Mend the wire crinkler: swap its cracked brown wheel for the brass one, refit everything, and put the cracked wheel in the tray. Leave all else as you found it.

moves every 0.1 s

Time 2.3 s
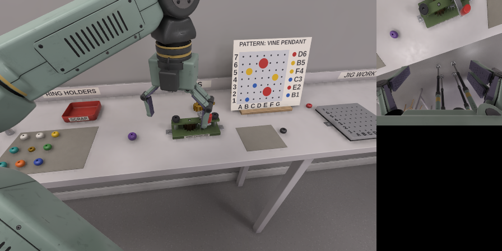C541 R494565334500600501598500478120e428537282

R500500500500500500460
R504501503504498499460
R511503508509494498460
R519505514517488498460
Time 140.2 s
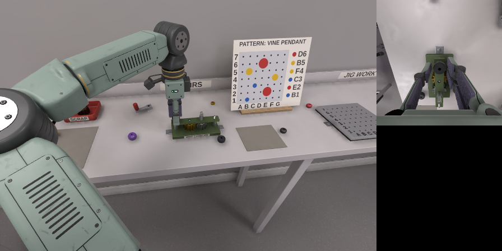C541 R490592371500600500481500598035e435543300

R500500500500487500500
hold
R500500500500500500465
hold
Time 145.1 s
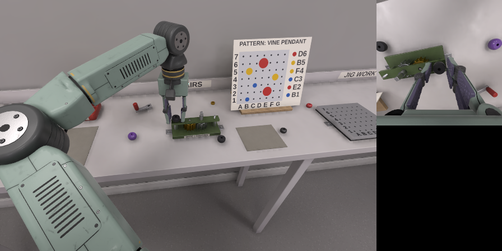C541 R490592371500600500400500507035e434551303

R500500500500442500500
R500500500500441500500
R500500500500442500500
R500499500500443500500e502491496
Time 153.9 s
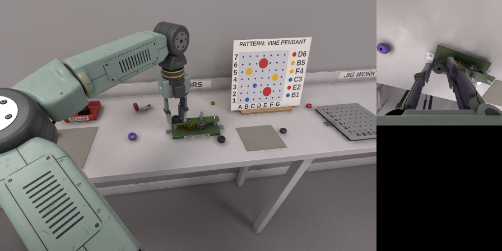C541 R490592371500600500586500551034e436543300

R500500500500442500500e500502501
R500499500500441501500e500499500
R500500500500445500500e499505502
R500500500500465500500e498506502
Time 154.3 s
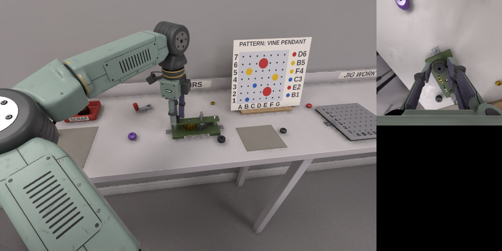C541 R490592371500600500524500597034e435543300

R500500500500486500500
R500500500
R500501500500500500465
hold
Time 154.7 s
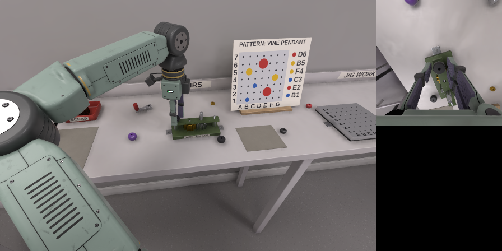C541 R490592371500600500518500598034e435545300

R500500500
hold
hold
hold
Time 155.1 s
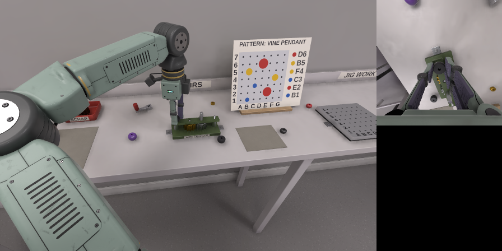C541 R490592371500600500518500598025e435545300

hold
hold
R500499500500504500500
R500499500500524500500
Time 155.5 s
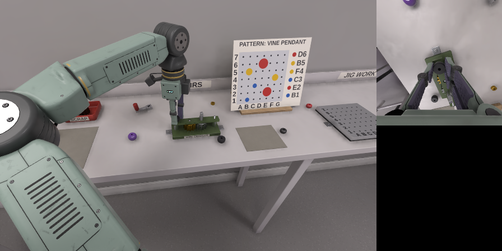C541 R490592371500600500523500597024e435545300

R500499500500545500500
R500499500500556500500
R500499500500557500500
R500499500500558500500
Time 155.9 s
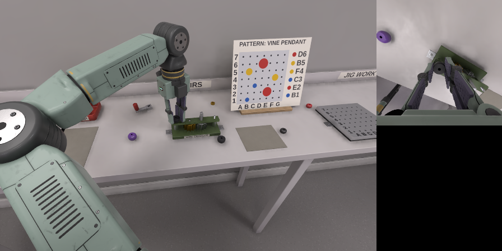C541 R490592371500600500586500551024e434550302

R500499499500557500500e500505502
R500499499500558500500
R500499499500558500500e500502501
R500499499500557500500e501495499
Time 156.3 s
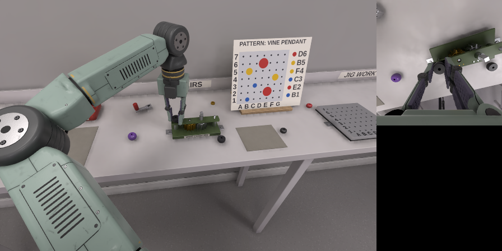C541 R490592371500600500598500482024e434553303

R500499499500559500500
R500499499500559500500e500504502
R500499499500558500500e501497500
R500499499500558500500
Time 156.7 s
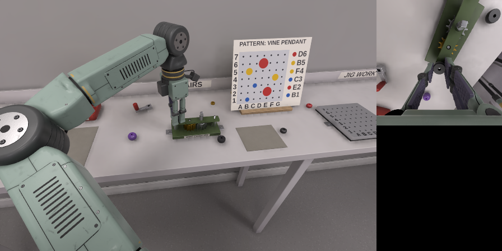C541 R490592371500600500542500409024e434552303

R500499499500558500500e501498500
R500499499500557500500e501496499
R499499499500557500500
R499499499500558500500e500498499
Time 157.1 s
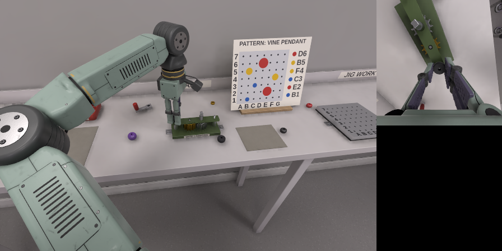C541 R490592371500600500471500404024e434552303

R499499500500558500500
R499499500500558500500e500504502
R499499500500558500500e500497499
R499499500500557500500
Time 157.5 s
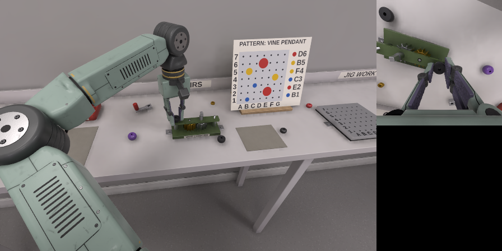C541 R490592371500600500405500468024e434552303

R499499500500557500500e500505502
R500499500500558500500
R500499500500555500500
R500499500500534500500
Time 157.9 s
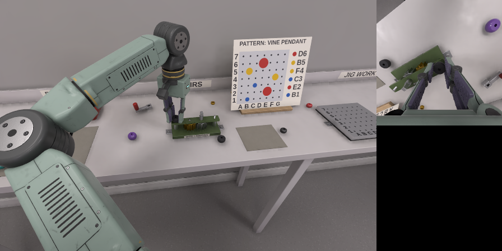C541 R490592370500600500410500544024e434556304

R500499500500514500510
Re500495498
hold
hold
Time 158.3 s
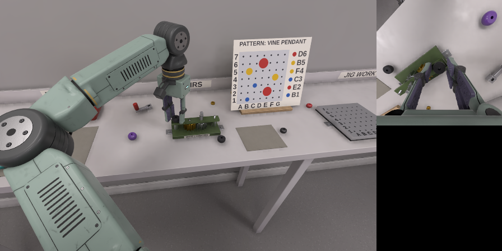C541 R490592371500600500413500549034e434555304

Re500497499
hold
hold
hold
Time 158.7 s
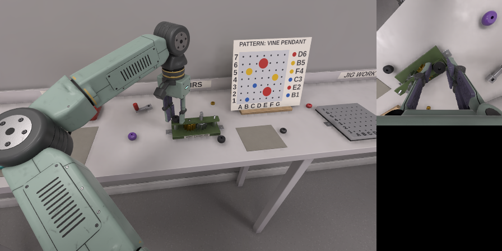C541 R490592371500600500412500548034e434554304

R500500500500478500500
R500500500500457500500
R500500500500447500500
R499500500500447500500
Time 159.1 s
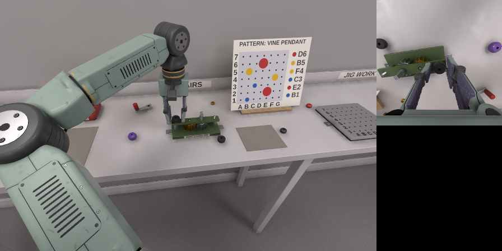C541 R490592371500600500400500493034e434551303

R499500500500446500500
R500500500500445500500
R500500500500446500500e503482493
R500499500500447500500
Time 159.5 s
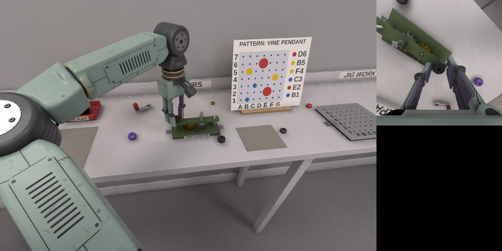C541 R490592371500600500434500425034e435545300

R500499500501446500500e501494497
R500500500501446500500
R500501500500446500500e499503501
R500499500500447500500e500503502
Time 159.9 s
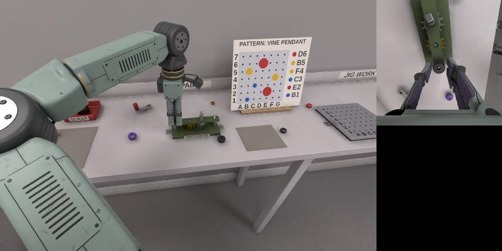C541 R490592371500600500506500400034e435543300

R500500500500447500500
R500500500500447500500e500500500
R500499500500446500500
R500501500500447500500e499502501
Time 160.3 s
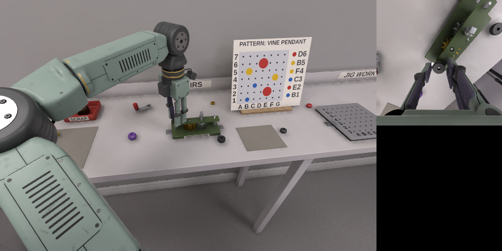C541 R490592371500600500575500433034e436543299

R500500500500447500500e499503501
R500500500500448500500e500501500
R500500500500447500500e500502501
R500500500500446500500
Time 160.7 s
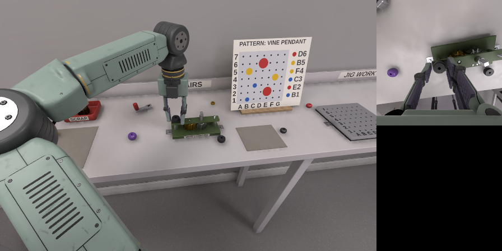C541 R490592371500600500600500494034e435543300

R500500500500447500500e500499500
R500500500500447500500e500501501
R500500500500446500500e500500500
R500500500500447500500e500502501
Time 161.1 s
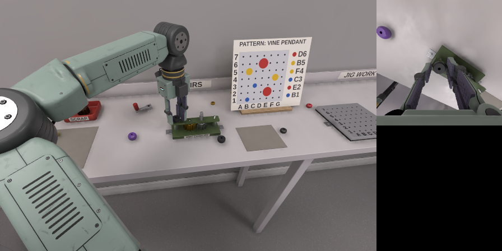C541 R490592371500600500576500565034e436543299

R500500500500446500500
R500500500500450500500e500503502
R500499500500468500500e498507503
R500501500500487500500
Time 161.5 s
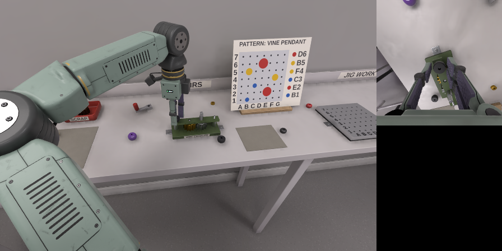C541 R490592371500600500520500598034e435544300

hold
R500500500500500500465
hold
hold
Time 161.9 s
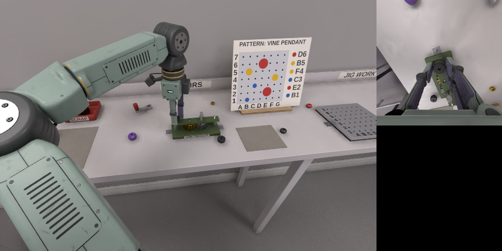C541 R490592371500600500518500598026e435545300

hold
hold
hold
hold
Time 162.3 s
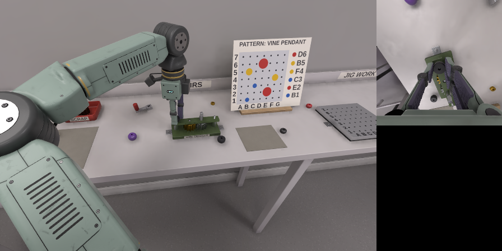C541 R490592371500600500518500598025e435545300

hold
R500500500500504500500
R500500500500524500500
R500500500500545500500
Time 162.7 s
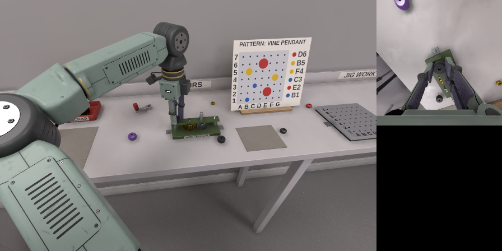C541 R490592371500600500540500592024e435546300

R500500500500556500500
R500500500500558500500
R500500500500557500500
R500500500500557500500e500505502
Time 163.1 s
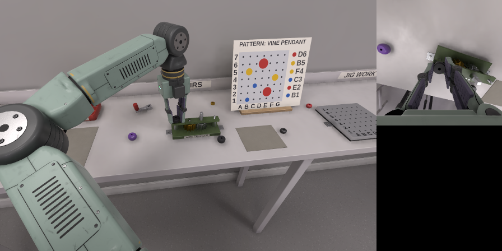C541 R490592371500600500594500533024e434552303

R500500499500558500500
R500500499500558500500
R500500499500558500500e501497500
R500500499500557500500
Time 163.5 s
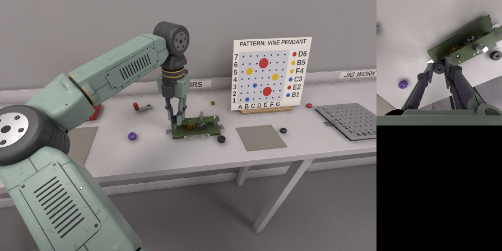C541 R490592371500600500588500452024e434553303

R500500499500558500500e500500500
R500500499500559500500e501497500
R500500499500558500500
R500500499500558500500e501497500
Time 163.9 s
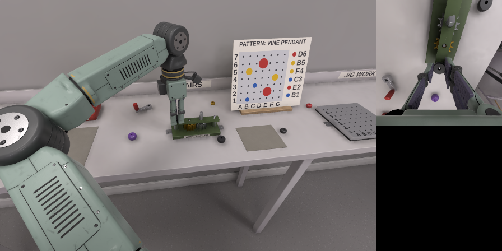C541 R490592371500600500523500403024e434553303

R500499499500558500500e501496499
R500499499500558500500
R499499499500558500500e500502501
R499499499500559500500e500498500
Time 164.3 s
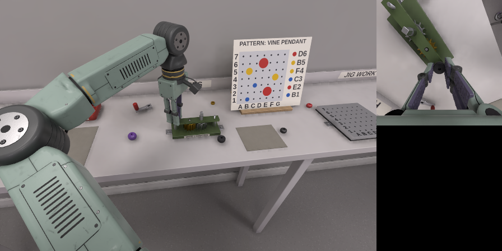C541 R490592371500600500443500418024e434552303

R499499500500558500500
R500499500500558500500e501498500
R499499500500560500500e500499499
R500499500500560500500
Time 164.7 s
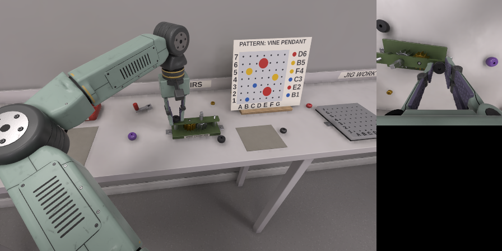C541 R490592371500600500401500486025e434552303

R499499500500561500500
R500499500500556500500
R500499500501537500500
hold
